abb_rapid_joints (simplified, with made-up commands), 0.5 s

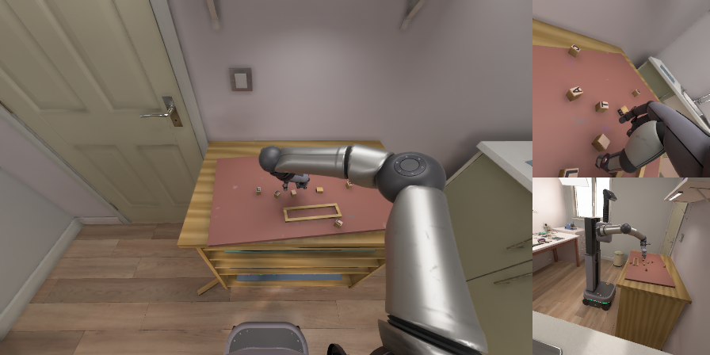R joints 108 20 59 88 81 92 -39, 547 -104 922, 7 2 -100, 25 -97 0, 39, tips 13 4 104, 13 74 106, 5 37 62, -8 34 55. Torso joints 761. Base. Head 0 48. Camera 130 -1 1432, 67 0 -74, 0 -100 0
MoveAbsJ [107.8,20.5,58.7,87.6,80.9,92.1,-39.4], v10, fine, tool0;
g_MoveTo 39.1;
Set_thumb [12.7,4.0,104.3];
Set_index [13.1,74.5,105.6];
Set_middle [5.2,36.9,61.9];
Set_ring [-8.2,34.2,54.8];
Set_torso [760.8];
Set_base [0.0,0.0,0.0];
Set_head [0.0,47.9];

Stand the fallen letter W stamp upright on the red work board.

MoveAbsJ [107.0,18.6,59.0,83.3,83.6,94.0,-44.1], v40, fine, tool0;
g_MoveTo 39.6;
Set_thumb [12.8,3.7,104.2];
Set_index [13.1,74.7,105.6];
Set_middle [5.2,36.9,62.0];
Set_ring [-8.2,34.2,54.0];
Set_base [-0.1,0.0,0.0];
